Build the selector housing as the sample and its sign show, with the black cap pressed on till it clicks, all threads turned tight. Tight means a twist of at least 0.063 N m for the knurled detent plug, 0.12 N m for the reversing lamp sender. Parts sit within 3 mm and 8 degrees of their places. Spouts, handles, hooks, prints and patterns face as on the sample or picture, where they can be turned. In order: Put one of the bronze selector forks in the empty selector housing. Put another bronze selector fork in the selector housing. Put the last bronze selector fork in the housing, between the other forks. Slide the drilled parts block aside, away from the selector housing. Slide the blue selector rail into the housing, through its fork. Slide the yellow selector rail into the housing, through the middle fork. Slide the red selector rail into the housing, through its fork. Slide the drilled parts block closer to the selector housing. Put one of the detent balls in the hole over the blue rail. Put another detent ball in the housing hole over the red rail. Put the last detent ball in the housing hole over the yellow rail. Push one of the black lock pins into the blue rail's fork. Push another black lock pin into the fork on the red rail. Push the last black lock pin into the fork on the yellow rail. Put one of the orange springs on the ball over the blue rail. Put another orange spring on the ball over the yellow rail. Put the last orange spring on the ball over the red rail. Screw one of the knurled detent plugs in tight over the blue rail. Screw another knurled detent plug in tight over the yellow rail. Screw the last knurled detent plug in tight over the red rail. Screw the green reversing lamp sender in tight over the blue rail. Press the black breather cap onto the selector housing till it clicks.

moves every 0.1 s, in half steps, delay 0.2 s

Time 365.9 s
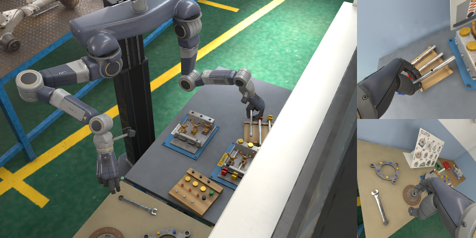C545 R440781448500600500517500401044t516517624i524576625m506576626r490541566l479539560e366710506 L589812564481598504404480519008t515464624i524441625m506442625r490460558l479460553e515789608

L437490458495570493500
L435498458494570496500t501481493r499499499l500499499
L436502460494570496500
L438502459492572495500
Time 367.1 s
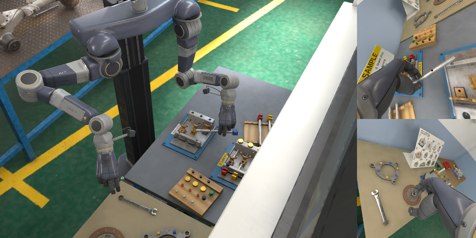C545 R440781447500600500517500401044t516517624i524576625m506576626r490541566l479539560e366710506 L549810537500600502518498598008t515464624i524442625m506442625r490458556l478459551e510789613

L440504461492570507500
L440504461492570507500
L440504461494570507500
L440502461496570506500
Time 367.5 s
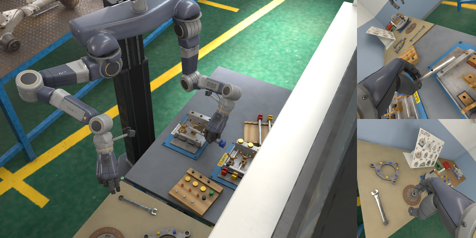C545 R440781447500600500517500401044t516517624i524576625m506576626r490541566l479539560e366710506 L535811527497600497566504575008t515464624i524442625m506442625r490458556l478459551e518789605

L440502459497570508500
L440504459497570510500
L441508458497570510500
L441510458499570509500
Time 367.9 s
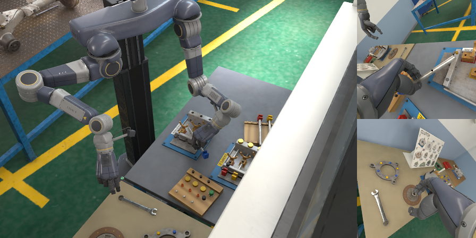C545 R440781447500600500517500401044t516517624i524576625m506576626r490541566l479539560e366710506 L522813518490599498595510530008t515464624i524442625m506442625r490458556l478459551e526785591

L442514460501568508500
L451520467500556506500
L462524474500544506500
L468526478500538506500
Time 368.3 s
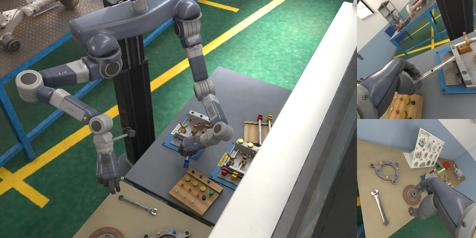C545 R440781447500600500517500401044t516517624i524576625m506576626r490541566l479539560e366710506 L508815509484599505596517478008t515464624i524442625m506442625r490458556l478459551e530774571

L475530486501528504500
L487536494500516500500
L498534505
L505524513
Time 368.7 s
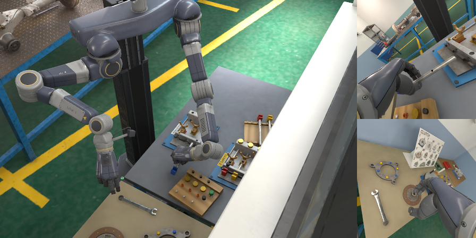C545 R440781447500600500517500401044t516517624i524576625m506576626r490541566l479539560e366710506 L501822503482598511585521452008t515464624i524442625m506442625r490458556l478459551e526760554

L511512517
L512502521
L509498518
hold
